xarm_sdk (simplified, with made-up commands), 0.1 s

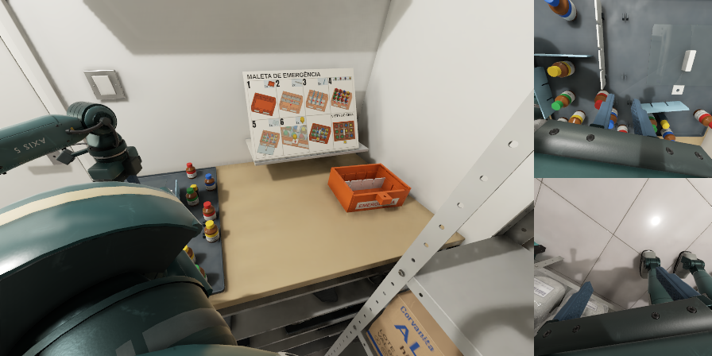R -104 -301 478, -1 0 -100, -31 95 0, 110. L 113 591 975, 0 0 -100, 67 74 0, 31. Base. Head 46 35. Camera 90 63 1315, 57 58 -58, 72 -70 0
right.set_servo_cartesian([-103.9, -300.5, 477.8, 179.9, -0.4, -161.8])
right.set_gripper_position(850)
left.set_servo_cartesian([113.0, 591.1, 974.7, 179.9, 0.2, 137.8])
left.set_gripper_position(240)
base.move(0.0, 0.0, 0.0)
head.move(45.8, 35.4)

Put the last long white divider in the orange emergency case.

left.set_servo_cartesian([113.1, 591.0, 974.8, 179.9, 0.1, 137.8])
base.move(-1.1, 0.0, 5.4)
head.move(45.6, 35.4)
